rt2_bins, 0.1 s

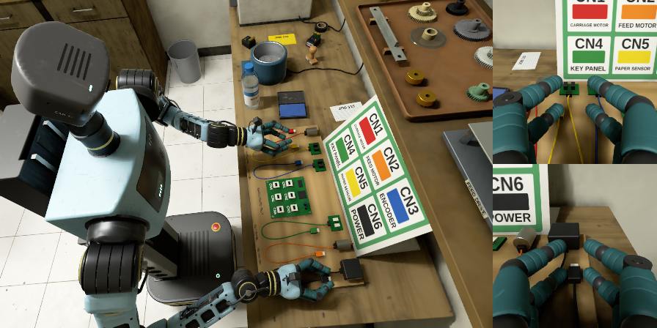R 517 -261 47, 97 1 -24, 1 -100 0, 18, tips 19 -17 131, 19 17 131, -19 17 131, -19 -17 131. L 474 164 119, 96 0 -28, 0 -100 0, 26, tips 19 21 131, 19 -21 131, -19 -21 131, -19 21 131. Base. Camera 349 -366 879, -1 51 -86, 99 -9 -7

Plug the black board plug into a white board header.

0 128 128 128 128 128 128 230 128 129 128 128 127 127 128 127 127 128 129 127 128 128 128 128 128 128 196 128 128 128 128 128 128 128 128 128 128 128 128 128 128 128
